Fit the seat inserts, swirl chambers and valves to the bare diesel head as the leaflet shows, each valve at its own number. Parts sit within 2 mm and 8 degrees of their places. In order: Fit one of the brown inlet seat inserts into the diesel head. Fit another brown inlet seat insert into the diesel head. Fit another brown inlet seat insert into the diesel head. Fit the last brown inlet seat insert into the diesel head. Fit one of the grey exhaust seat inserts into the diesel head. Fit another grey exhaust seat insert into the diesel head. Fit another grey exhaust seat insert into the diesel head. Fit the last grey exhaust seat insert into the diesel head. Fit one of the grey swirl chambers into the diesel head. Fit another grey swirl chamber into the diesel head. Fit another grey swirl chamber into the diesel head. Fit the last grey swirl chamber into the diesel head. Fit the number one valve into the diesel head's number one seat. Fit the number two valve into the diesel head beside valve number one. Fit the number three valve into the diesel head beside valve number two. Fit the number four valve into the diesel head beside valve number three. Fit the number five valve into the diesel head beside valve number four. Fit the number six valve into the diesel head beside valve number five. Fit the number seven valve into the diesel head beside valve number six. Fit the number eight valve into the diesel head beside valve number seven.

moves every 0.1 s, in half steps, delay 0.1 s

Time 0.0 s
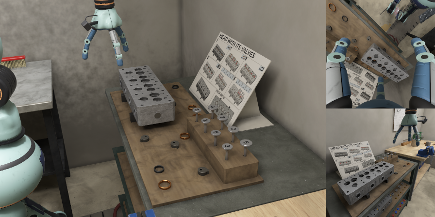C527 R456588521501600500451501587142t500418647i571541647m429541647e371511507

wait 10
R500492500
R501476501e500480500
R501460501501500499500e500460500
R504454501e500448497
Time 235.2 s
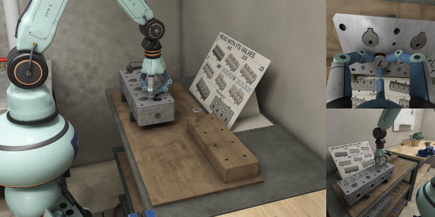C527 R488639553499600500516500599028t500477631i518510631m480511631e435511530

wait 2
Rt500509495i489493494m512492493
R500498500t500500499i499500500m501500500
Rt500498500i501501500m499501500
Rt500496500i503502500m497502500
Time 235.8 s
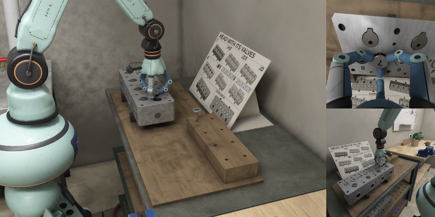C527 R488639553500600500516500599031t500475631i519511632m480511632e435511530

Ri503501499
hold
Ri503501500m499501500
Rt500500501i502502501m499501501
Rt500500501i502502501m499501501
Rm499501501
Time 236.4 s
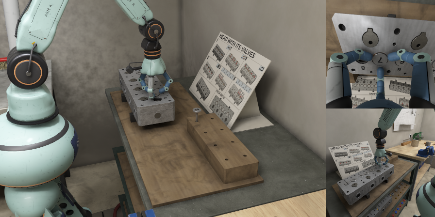C527 R488639553500600500516500599038t500472632i523513632m477513632e435511530

R500498500t500499500i502501500m498501500
R501486499m498501500
R507474496
R525466482500502500500
R547464467
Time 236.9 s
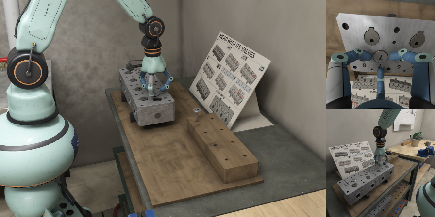C527 R489636552500600500516500599042t500471632i525515632m475515632e433510529

R568470454500504500500
R577480446
R581488442500504500500
R583494441
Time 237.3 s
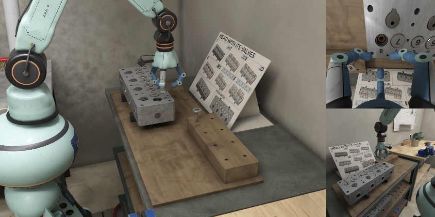C527 R502629543500600501518499598042t500471632i526515632m475515632e437511525

R581504442499502499500
R582512445499504499500
R566522455499504499500
R547532467499504499500
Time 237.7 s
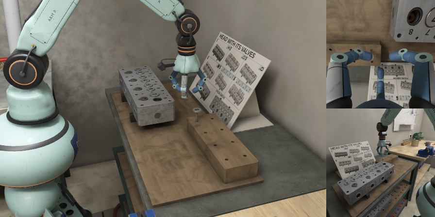C527 R520630529499600501521499598042t500471632i526515632m475515632e448518520

R525532482
R508526494
R500516500
R499508501
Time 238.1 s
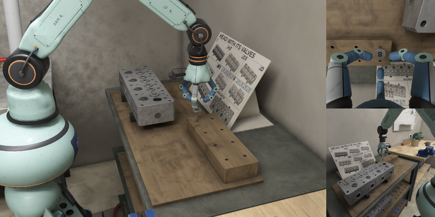C527 R526636524500600500522500597042t500471632i526515632m475515632e455524519

hold
hold
hold
R501512499
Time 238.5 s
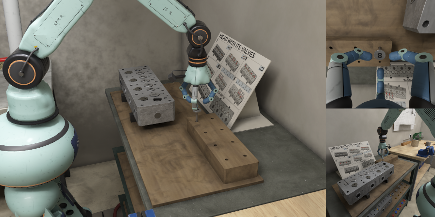C527 R526637524500600500522500597042t500471632i526515632m475515632e455524519

R500524497t500503500i497498500m503498500
R500530497t500505499i495497498m506497498
R501528499t500505500i497498500m504498500
R500520500t500504501i496498501m504498501
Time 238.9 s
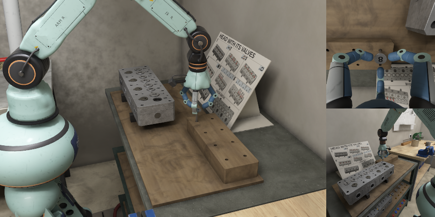C527 R526642524500600500522500597035t500474632i522513631m478513632e457526519

R499512501m503498501
Rt500502500i496498500m504498500
Rt500503500i496497500m505497500
Rt500504500i498499500m500499500
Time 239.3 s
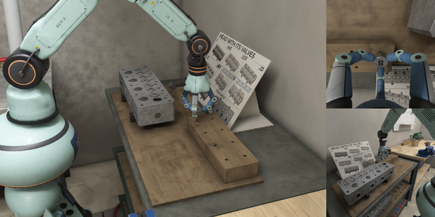C527 R526644524500600500522500597028t500478633i519511633m482511633e458527519

Rt500506496i491495494m509495494
Rt500512491i482490485m518490485
Rt500517487i475486478m525486478
Ri477487481m524487480
Rt500515490
